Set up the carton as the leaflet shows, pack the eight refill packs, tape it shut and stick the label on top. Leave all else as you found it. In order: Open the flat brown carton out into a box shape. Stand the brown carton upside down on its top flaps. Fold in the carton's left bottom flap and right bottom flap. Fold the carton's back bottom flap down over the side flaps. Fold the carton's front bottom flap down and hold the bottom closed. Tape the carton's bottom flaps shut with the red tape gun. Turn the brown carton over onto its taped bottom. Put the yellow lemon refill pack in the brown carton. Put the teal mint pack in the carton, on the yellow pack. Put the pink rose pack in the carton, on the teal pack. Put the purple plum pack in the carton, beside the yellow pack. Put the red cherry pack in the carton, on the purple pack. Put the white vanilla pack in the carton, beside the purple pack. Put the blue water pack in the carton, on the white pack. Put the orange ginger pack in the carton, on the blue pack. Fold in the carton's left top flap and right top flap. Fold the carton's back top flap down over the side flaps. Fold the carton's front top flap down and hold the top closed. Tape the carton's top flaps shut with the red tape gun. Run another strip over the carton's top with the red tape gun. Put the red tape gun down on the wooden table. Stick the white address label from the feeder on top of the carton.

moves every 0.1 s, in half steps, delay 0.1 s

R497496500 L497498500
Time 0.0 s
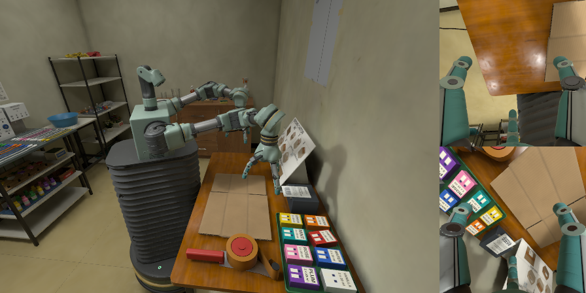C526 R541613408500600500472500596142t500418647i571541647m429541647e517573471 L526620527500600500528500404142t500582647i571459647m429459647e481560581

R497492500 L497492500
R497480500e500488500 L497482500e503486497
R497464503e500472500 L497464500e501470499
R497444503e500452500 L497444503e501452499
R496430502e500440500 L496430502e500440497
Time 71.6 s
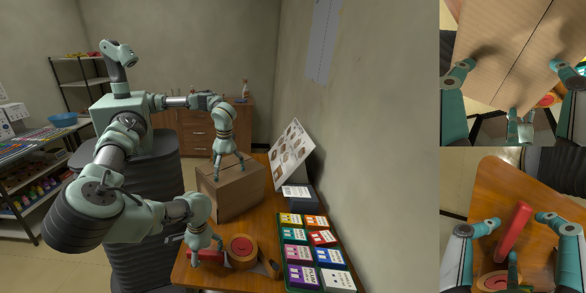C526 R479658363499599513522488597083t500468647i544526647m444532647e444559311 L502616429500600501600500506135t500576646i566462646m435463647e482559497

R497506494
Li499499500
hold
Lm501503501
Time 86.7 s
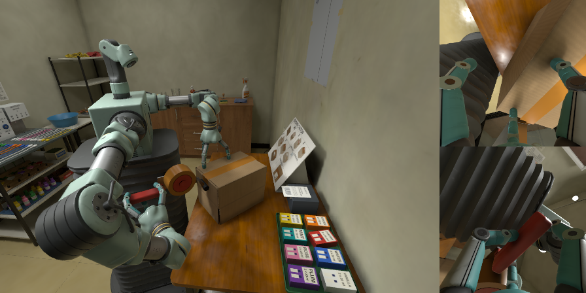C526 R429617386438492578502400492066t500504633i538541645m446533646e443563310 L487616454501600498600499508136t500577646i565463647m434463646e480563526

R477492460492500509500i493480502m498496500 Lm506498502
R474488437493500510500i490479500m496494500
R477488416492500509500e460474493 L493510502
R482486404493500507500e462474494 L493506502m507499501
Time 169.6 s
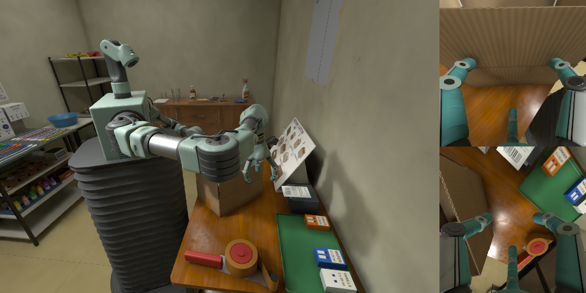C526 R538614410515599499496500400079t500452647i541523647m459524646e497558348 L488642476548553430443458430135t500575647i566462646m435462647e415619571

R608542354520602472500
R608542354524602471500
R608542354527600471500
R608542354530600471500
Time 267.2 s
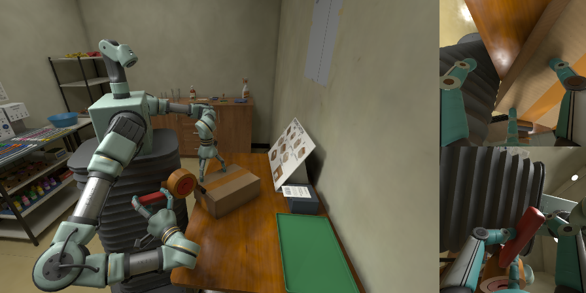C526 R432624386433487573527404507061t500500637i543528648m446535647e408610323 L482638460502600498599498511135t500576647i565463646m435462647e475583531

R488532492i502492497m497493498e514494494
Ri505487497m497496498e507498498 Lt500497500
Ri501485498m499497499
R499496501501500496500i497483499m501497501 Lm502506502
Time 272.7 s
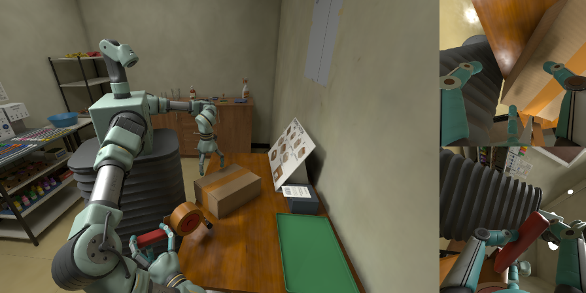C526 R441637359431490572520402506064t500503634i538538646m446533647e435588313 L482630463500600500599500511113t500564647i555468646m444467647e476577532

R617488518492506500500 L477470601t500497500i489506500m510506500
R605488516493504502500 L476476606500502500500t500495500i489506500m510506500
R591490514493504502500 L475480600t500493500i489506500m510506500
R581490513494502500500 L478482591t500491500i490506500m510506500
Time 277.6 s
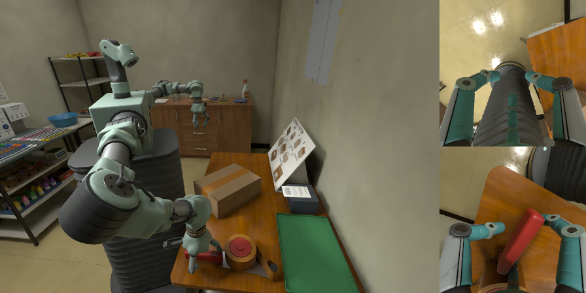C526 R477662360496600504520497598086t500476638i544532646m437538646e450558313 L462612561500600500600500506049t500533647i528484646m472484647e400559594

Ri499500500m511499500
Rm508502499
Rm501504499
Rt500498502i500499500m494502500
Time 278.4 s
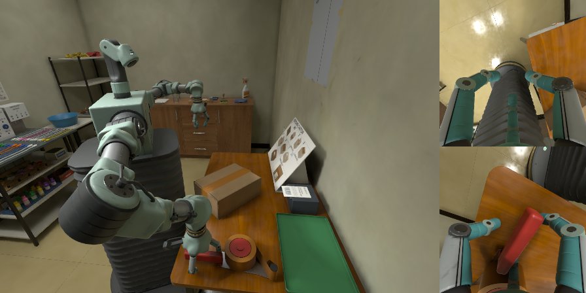C526 R477662360496600504521497598088t500467644i545529646m441537646e450558313 L462612561500600500600500506049t500533647i528484646m472484647e400559594

Rm496498500
R500500497m495497500
Rm496497501
Rm498498501
Rm502499501
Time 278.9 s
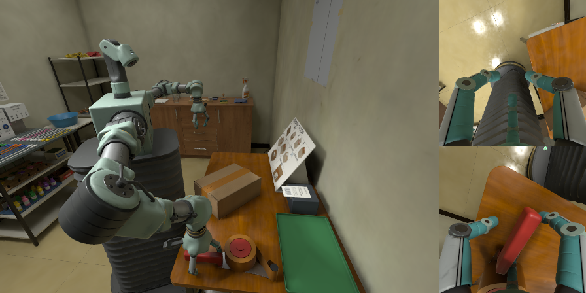C526 R477662360496600504520497598093t500464646i546528646m436535647e450558313 L462612561500600500600500506049t500533647i528484646m472484647e400559594

Rm506500500
R497490500t500498500i493495500m507498499 L510500493501500496500
R497474503i490493500m510496499 L533504479504498490500
R499452504i490493500m510495500 L565508462505494483500
R503426508i495497500m511494500 L594514446508492474500
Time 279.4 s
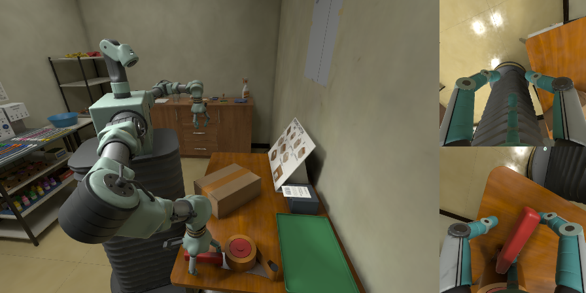C526 R477661360496600504521497598085t500462646i541524647m443533646e450557313 L464613560502600500600498507049t500533647i528484646m472484647e401559594

R513408515500494500500i496498500m511493500 L616516433507490469500
R529394527499486499500i496498500m510493500 L627520427509490464500
R548394542500476497500m510494500 L630520424508490461500
R566398556498468496500i498499500m511494500 L629520426508490461500
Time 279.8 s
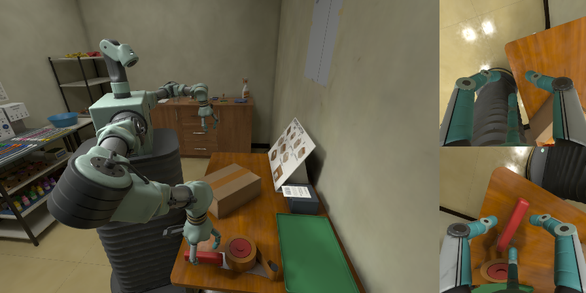C526 R479649362496600504518497598070t500462646i535520647m456526646e449549313 L481615551516599505598484511049t500533647i528484646m472484647e416561591

R575406564498464496500t500503500i497498499m503499500 L622518428507492463500
R574416561498466496500t500511498i486492496m511494498 L611516434506492467500
R569424558500468497500t500500501i501500500m504498500 L601514441503492470500
R567428557500470497500i504502501 L596514444503494470500
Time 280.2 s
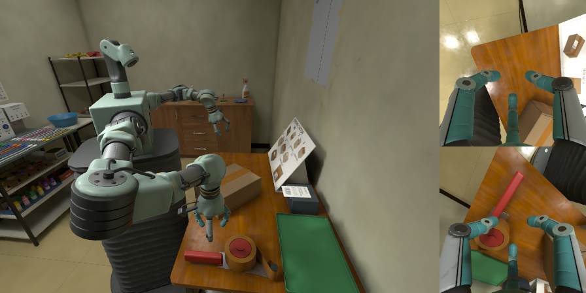C526 R491634371498600502500498600057t500465646i529517645m464521646e453559313 L501619540534593510592464515049t500533647i528484646m472484647e433566585

R570426562499468499500t500494501i507504502 L598516444504494469500
R575422567497468497500 L605516439504494469500
R575424567497470497500e615516574 L616520433504492466500e587518430
R567428560497476497500e599480564 L626520429504492463500e592500422
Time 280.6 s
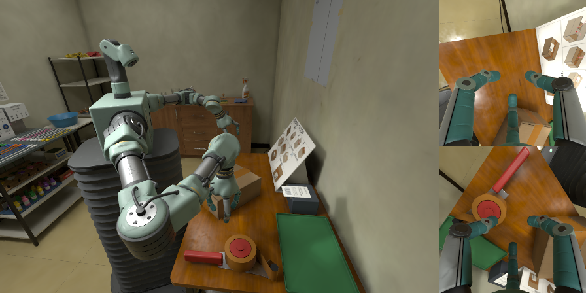C526 R504621381499600501481498598059t500462647i533519647m467519646e470579324 L520621529550586514584448517049t500533647i528484646m472484647e448572574

R550444543497484497500e570468546 L629520426504492466500e597482413
R529462527e544474530 L626518426504494469500e594476404
R513480512e522486515 L614514433502496477500e583472405
R503490506 L594510446501498484500e568472415
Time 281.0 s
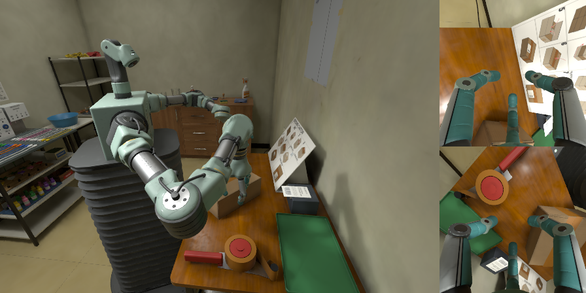C526 R512613387499600500473500596059t500462647i533519647m467519646e478575329 L539625519562576518574436519049t500533647i528483646m472484647e459570564

L562504465e544478440
L532502483
hold
hold
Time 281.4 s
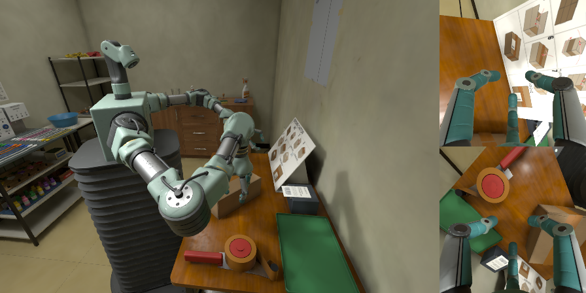C526 R512613388500600500472500596059t500462647i533519647m467519646e480575330 L551626512566572519570431520049t500533647i528483646m472484647e468566553

hold
hold
hold
hold
L496498504
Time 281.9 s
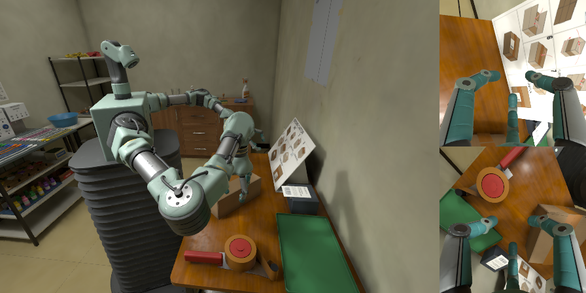C526 R512612388500600500472500596059t500462647i533519647m467519646e480575330 L552626511567572519569431520049t500533647i528483646m472484647e468565552

hold
hold
hold
hold
B500499497
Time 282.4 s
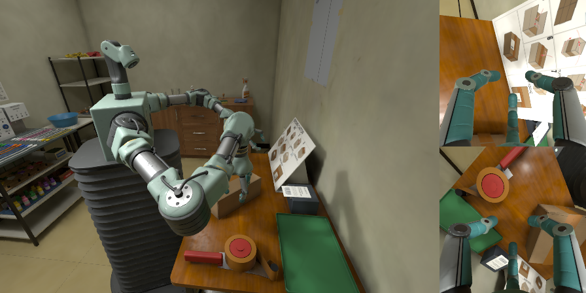C526 R512612388500600500472500596059t500462647i533519647m467519646e480575330 L552626512567572519569431520049t500533647i528483646m472484647e468566553

B499497486
B499493470
B498490453
B497487440
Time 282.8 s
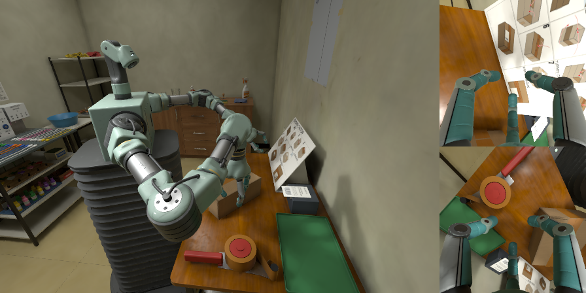C526 R509612381500600499478501597059t500462647i533519647m467519646e475575326 L555627502568572515570431516049t500533647i528483646m472484647e472566549

B496484430
B496483426
B496483426
B496485431
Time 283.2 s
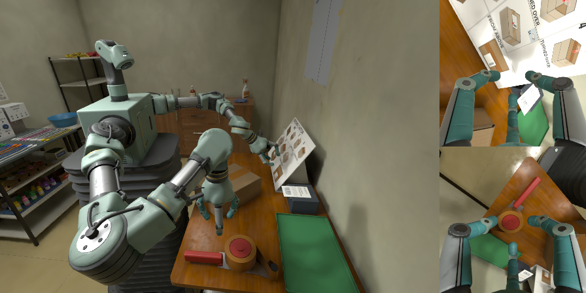C526 R494613353500600500497500600060t500462647i533519647m467519646e451575307 L562626463569572502572431502049t500533647i528483646m472484647e489565527

B497487440
B498490454
B499493470
B499497487
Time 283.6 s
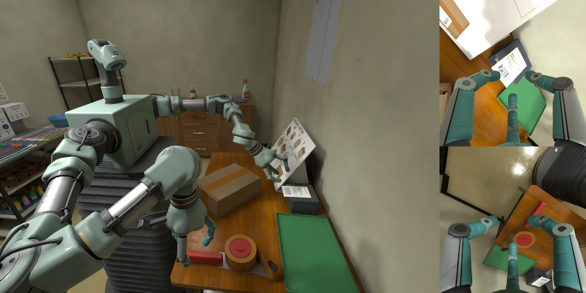C526 R478612334500600500512500599060t500462647i533519647m467519646e427575294 L563626433569572492571431491049t500533647i528483646m472484647e501565505

hold
hold
hold
hold
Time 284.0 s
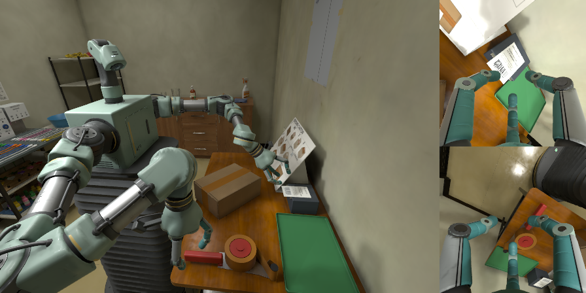C526 R477612333500600500513500599060t500462647i533519647m467519646e423575293 L563627431569572490571431490049t500533647i528483646m472484647e502566502

L497500500
L499520504
L500544508
L500568511500498500500e500536489
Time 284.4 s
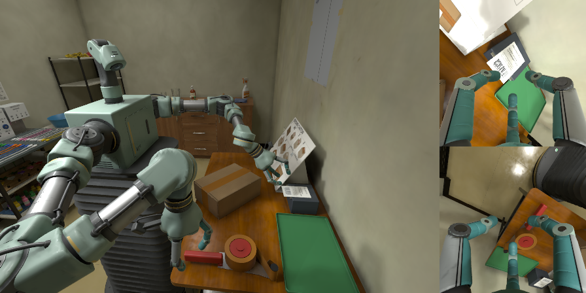C526 R477613333500600500514500599060t500462647i533519647m467519646e423575293 L563628430569572490571431490049t500533647i528484646m472484647e502566502

L503580511e499538483
L503580508e499538480
L504574504e498536482
L503558503e499530480
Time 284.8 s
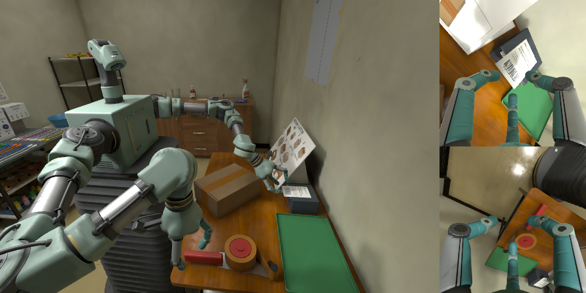C526 R477612333500600500513500599060t500462647i533519647m467519646e423575293 L564640432569572491572431490049t500533647i528483646m472484647e502572500

L503544503e499520483
L503524503
hold
L499502501
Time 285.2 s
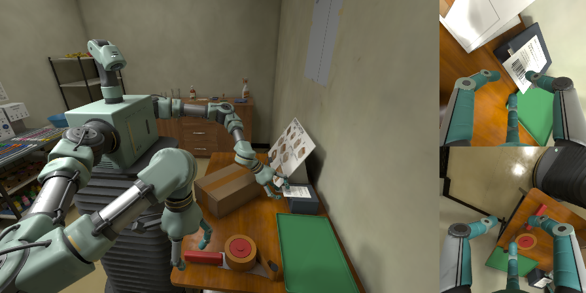C526 R477612333500600500513500599060t500462647i533519647m467519646e423575293 L564648432569572491571431490049t500533647i528483646m472484647e502575498

hold
hold
L503498500t500495500i496503500m504503500
L510500498
L518500495t500495500i496503500m505503500
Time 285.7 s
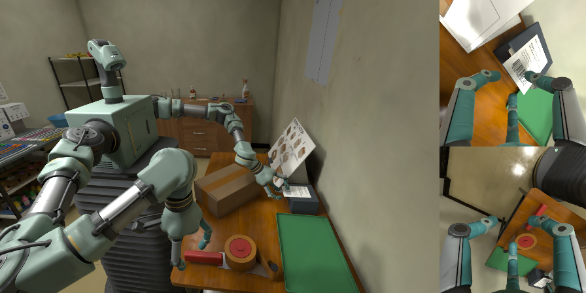C526 R477612333500600500513500599060t500462647i533519647m467519646e423575293 L565648432569572491572431490045t500531647i527485647m473485647e502575498

L525500493t500495500i496502500m505502500
L527496495t500495500i496502500m505502500
L524494498t500495500i496502500m505502500
L514490499499500499500t500495500i496502500m505503500
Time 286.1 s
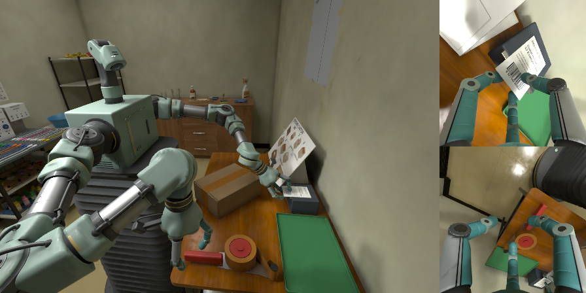C526 R477612333500600500513500599060t500462647i533519647m467519646e423575293 L569648431569572491572431490033t500524647i522487647m479488647e502576495

L506488500t500495500i496502500m504503500
L499486501t500495500i496502500m505503500
L496486502t500495500i496503500m505503500
L494486503t500495500i496503500m505503500
